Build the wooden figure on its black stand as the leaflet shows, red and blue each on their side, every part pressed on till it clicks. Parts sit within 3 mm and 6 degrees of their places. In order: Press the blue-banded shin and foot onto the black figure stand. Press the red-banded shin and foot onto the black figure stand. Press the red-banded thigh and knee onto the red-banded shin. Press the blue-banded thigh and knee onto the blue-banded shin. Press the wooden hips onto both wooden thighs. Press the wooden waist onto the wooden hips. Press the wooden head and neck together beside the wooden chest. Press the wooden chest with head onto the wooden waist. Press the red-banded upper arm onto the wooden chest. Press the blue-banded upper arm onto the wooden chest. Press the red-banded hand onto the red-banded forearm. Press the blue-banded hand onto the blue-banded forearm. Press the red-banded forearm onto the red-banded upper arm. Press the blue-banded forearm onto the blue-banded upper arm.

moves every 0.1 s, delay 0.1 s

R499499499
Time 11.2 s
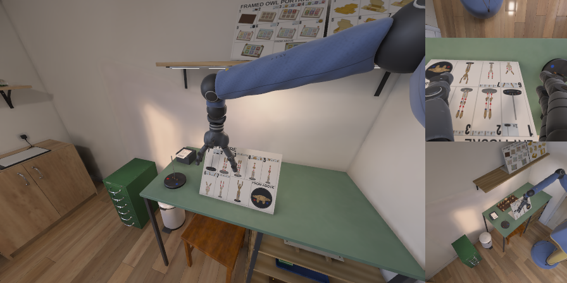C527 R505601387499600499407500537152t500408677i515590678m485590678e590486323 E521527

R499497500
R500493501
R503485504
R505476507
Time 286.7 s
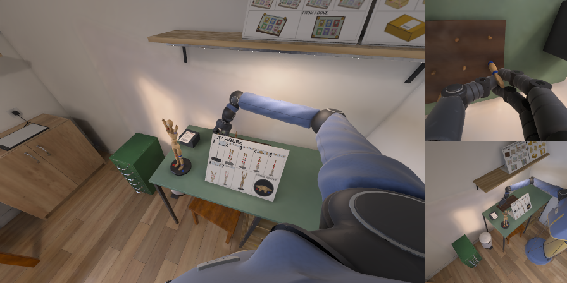C544 R515677452483593531412471538000t500492675i515512678m485503675e622589369 E478544

R500509498t500522487i500476489m500486492
Rt500523487i500475489m500485492
hold
hold
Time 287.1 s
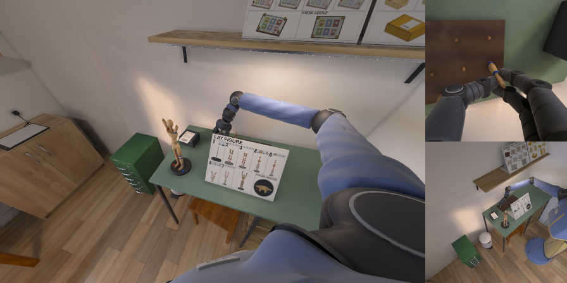C544 R515677452483593531412471538000t500494674i515513678m485502675e622589369 E478544

R501504498
R501500498
R500496499
R500492498
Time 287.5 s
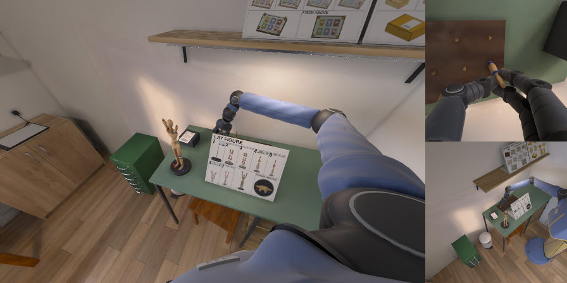C544 R516677451483594531412472538000t500493674i515512678m485502675e622589369 E478544

R499492498
Rt500518490i500479491m500490495
Rt500513493i500483493m500494497
Rt500508496i500487495m500498499
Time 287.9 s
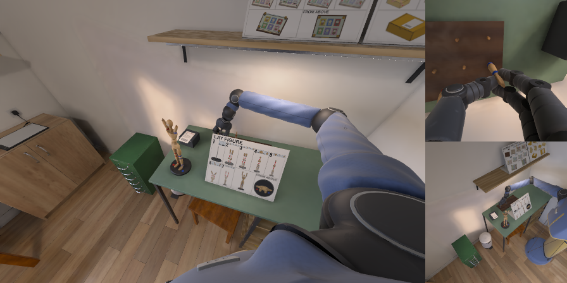C544 R515675451484594531412472538000t500493674i515512679m485502675e622588369 E478544

hold
R500501499t500509496
R500504499
R499504498
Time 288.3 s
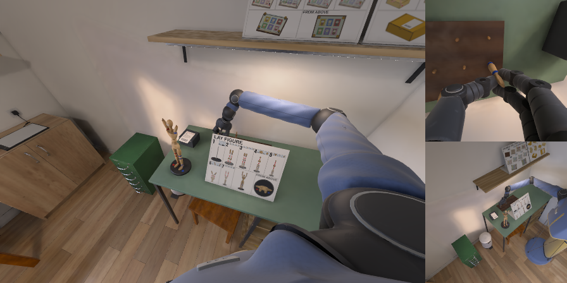C544 R516676451484594531412472538000t500492674i515512679m485503675e622588369 E478544

R499502498
Rt500511495i500486494m500495498
Rt500514493i500484493m500493497
Rt500516492i500481492m500491496
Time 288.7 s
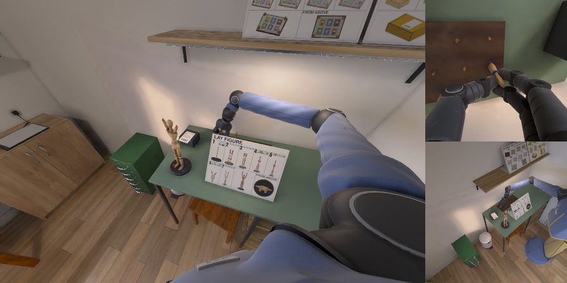C544 R516677451484594531412472538000t500493674i515512679m485503675e622589369 E478544

Rt500518490i500479490m500489494
Rt500515493i500483493m500491496
Rt500505498i500494498m500497499
Rt500499500i500501500m500501500
Rt500497500i500502500m500503500
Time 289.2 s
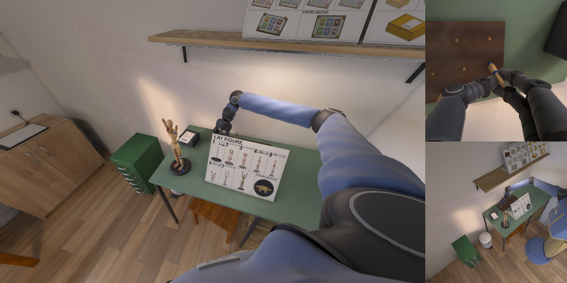C544 R516677451484594531412472538000t500493674i515513679m485503675e622589369 E478544

Rt500496500i500503500m500504500
Rt500495500i500503499m500505500
Rt500484502i500511499m500516502
Rt500480502i500513499m500517502
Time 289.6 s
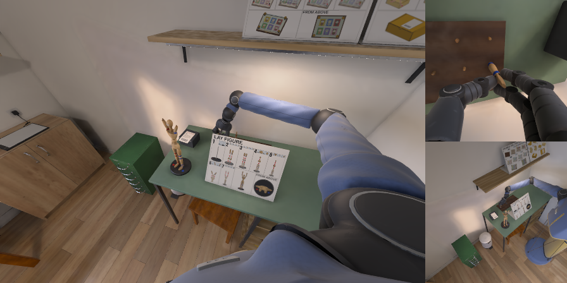C544 R516677451484594531412472538000t500489674i515517679m485506675e621589369 E478544

Rt500484502i500510499m500515502
Rt500494501i500503500
Rt500501500i500499500m500504501
Rt500502500
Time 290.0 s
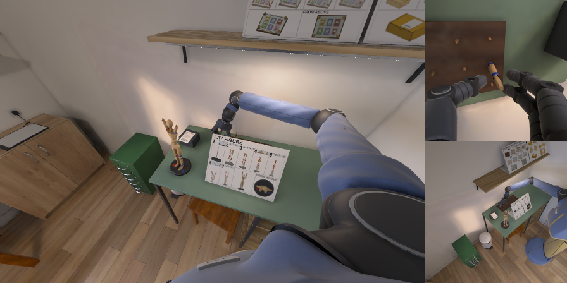C544 R515677451484594531412472538031t500472677i515527678m485524678e621589369 E478544

hold
Ri500499500m500501500
hold
R500494498
R500488498500501501500
R502479499500504504500e509491497
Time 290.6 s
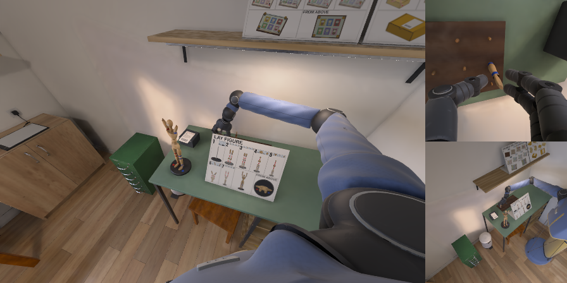C544 R516675450483594531412471538030t500473677i515525678m485525678e622589368 E478544

R506474499500507507500
R512474500500512514500
R516479499499517520500
R521487500498521525500
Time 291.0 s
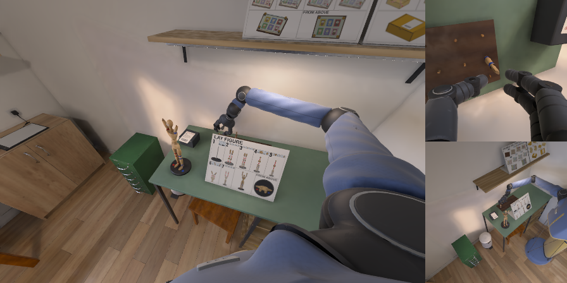C544 R520666451472590535426457552030t500473677i515525678m485525678e634586361 E478544

R522493500497522528500
R523497500496522530500
R522497500495521531500
R522497500493520532500
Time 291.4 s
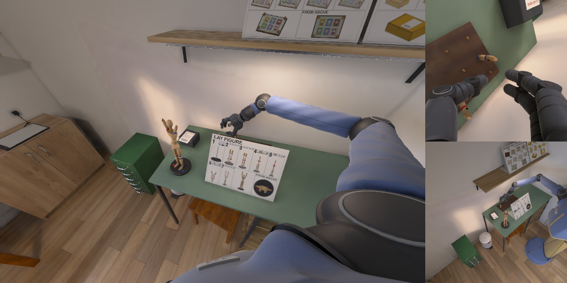C544 R528664452451576543468439573030t500473677i515525678m485525678e651586344 E478544

R523498500491519533500e533493463
R523498501490516532500e527493468
R523499501489515533500e522496472
R522500500488514533500
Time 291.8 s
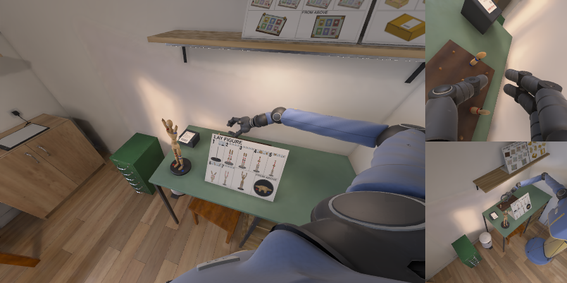C544 R537662453432556548515447584030t500473677i515525678m485525678e663583331 E478544

R522500500487512533500
R522500500486510533500
R520500500486508531500
R517502500488506527500
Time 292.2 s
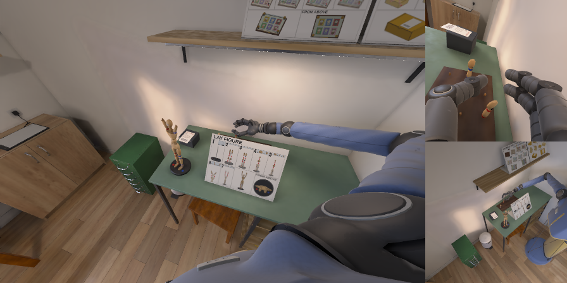C544 R544662453421535550544475586030t500473677i515525678m485525678e666584325 E478544

R513503500491504522500
R508506499494503515500
R504505499497502508500
R502503499
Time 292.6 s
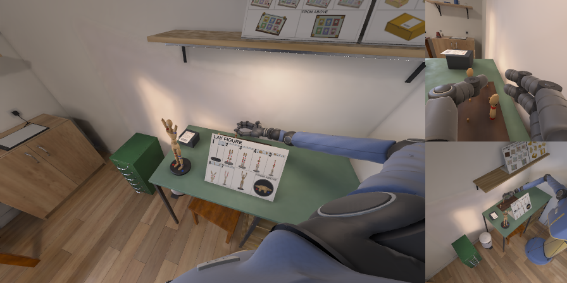C544 R549663453416518552552499585030t500473677i515525678m485525678e666591322 E478544

R500500498500500501500
hold
hold
R499502499
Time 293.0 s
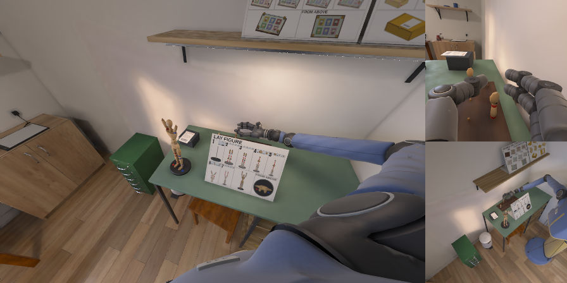C544 R549664453416517552552500585030t500473677i515525678m485525678e666591322 E478544

R499507499
R498514499500501500500e494510504
R498520499
R498526499500501500500
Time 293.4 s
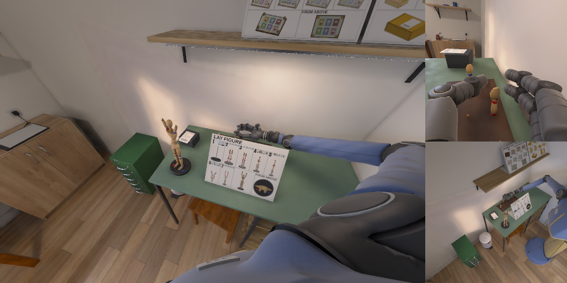C544 R549670453416517552553500585030t500473677i515525678m485525678e664595323 E478544

R498530498500501501500
R498528498
R498524498500501500500
R498515499
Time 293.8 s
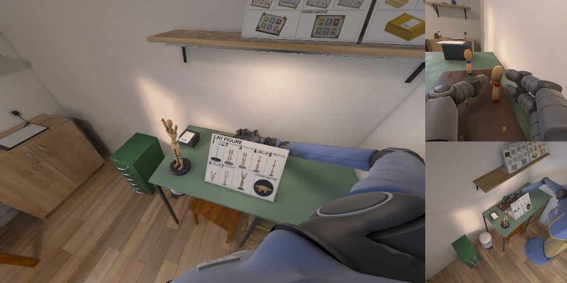C544 R548681453417517553554500584030t500473677i515525678m485525678e661602323 E478544

R498509499
R499503499500501500500
hold
R500498498
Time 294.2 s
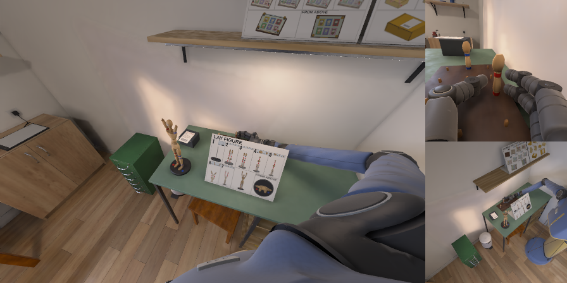C544 R548685453417517554555500584030t500473677i515525678m485525678e659605323 E478544

hold
Rt500504500i500496500m500496500
R500497499t500505500i500495500m500495500
R501497499i500495500
Rt500505500i500495500m500495500
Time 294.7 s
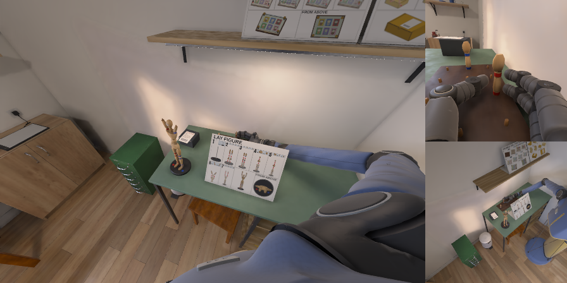C544 R548685453417517554555500584023t500477676i515522678m485522678e660605323 E478544

Rt500505500i500495500m500495500
Rt500505500i500495500m500495500
Rt500505500i500495500m500495500
Rt500505500i500495500m500500499
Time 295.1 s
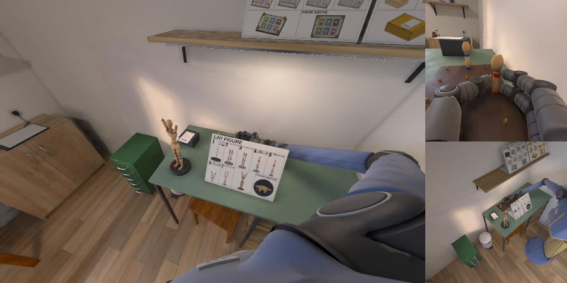C544 R549685453417517554555500584013t500482676i515517678m485518678e660605323 E478544

Rt500501500i500499500m500499500
Rt500506497i500495498m500494498
R499498499t500512494i500490496m500488496
Rt500517492i500487494m500485494
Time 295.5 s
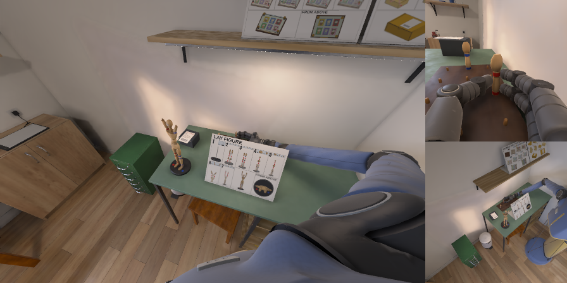C544 R549685453417517554555500584011t500483677i515516679m485518678e660605323 E478544

hold
R499497498i500487495
R499493498m500486495
R499486498
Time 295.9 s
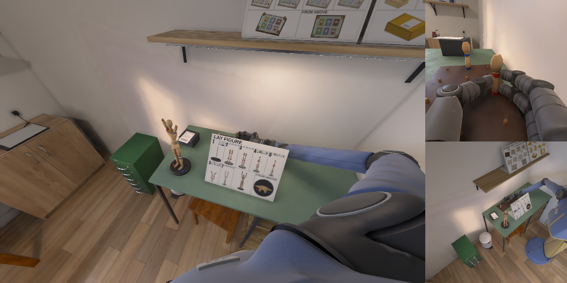C544 R548684453417517554555500584008t500485676i515514678m485516678e660604323 E478544

R495476497500499500500
R489467494500497500500
R480459489500494500500e505479505
R472454486500491500500
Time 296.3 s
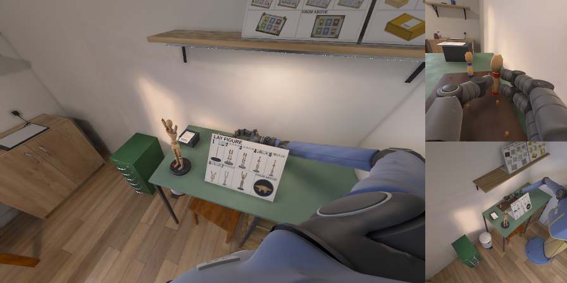C544 R545674452416517552552500585008t500485676i515514678m485516678e663597323 E478544

R466452483500489500500
R464454481499488500500
R463455481499488500500
R462455481500488500500
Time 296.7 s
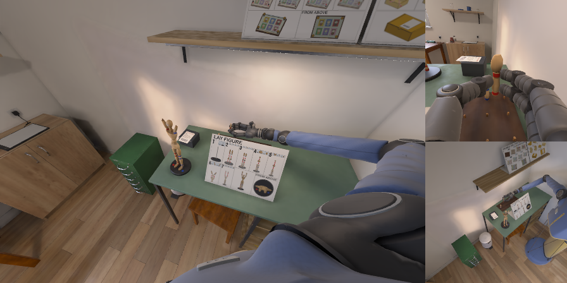C544 R531656445409517538539501592008t500485676i515514678m485516678e664591326 E478544

R461454480500488500500
R461455480500488500500
R461456480500487500500
R460458480500487500500e487499519
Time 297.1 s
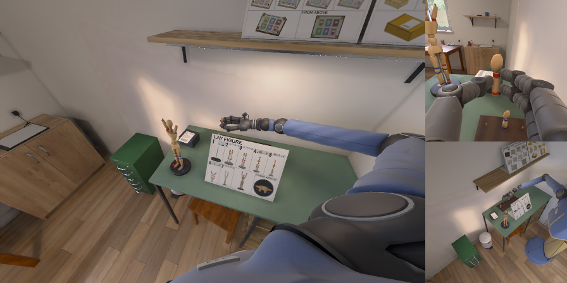C544 R515638437404517523524501597008t500485676i515514678m485516678e661589331 E478544

R458458479500487500500e485499521
R458460479500487500500
R458462478499487500500
R456463477499486500500
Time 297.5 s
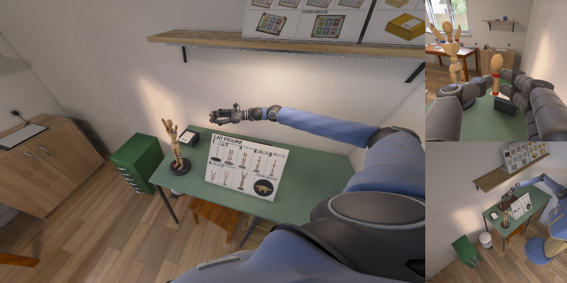C544 R498621429402517505505502600008t500485676i515514678m485516678e654589340 E478544

R455466477500486500500
R454467477500486500500e468504531
R453470477500486500500e465501533
R452470476500486500500
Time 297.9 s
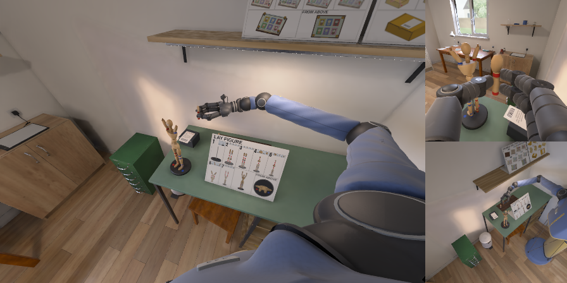C544 R479608419402517486486502599008t500485676i515514678m485516678e642591353 E478544

R452473475500485500500
R452473476500486500500
R451475475499487500500e454497533
R452478475500488500500
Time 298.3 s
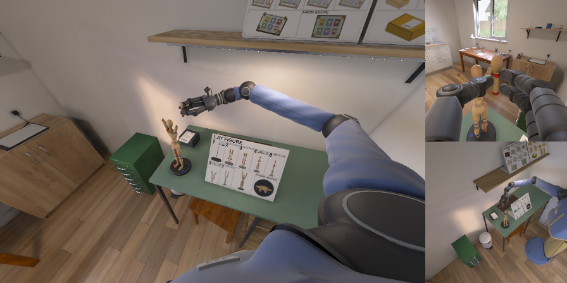C544 R462598411407516468468502595008t500485676i515514678m485516678e628592363 E478544

R458485478500491500500
R465492480500495500500
R476498486500498500500
R485499490
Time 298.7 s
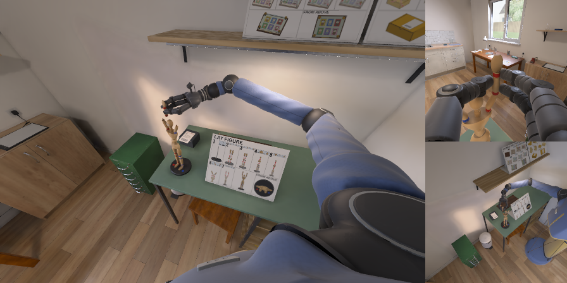C544 R443592401412516456456503590008t500485676i515514678m485516678e611592374 E478544

hold
R498499497
hold
hold
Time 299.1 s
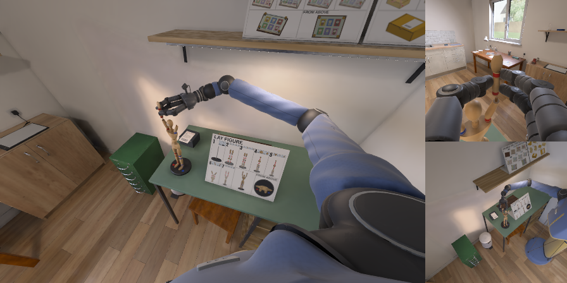C544 R441592400412516456455503589008t500485676i515514678m485516678e610593374 E478544

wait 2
R500499499
R500500500501501500500
R501500500502501499500
hold
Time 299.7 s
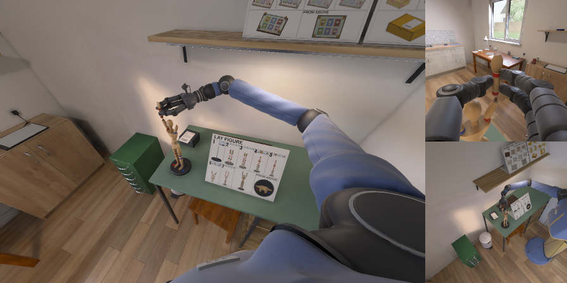C544 R441593401412517456456502590008t500485676i515514678m485516678e610592374 E478544

R500499499
hold
hold
hold
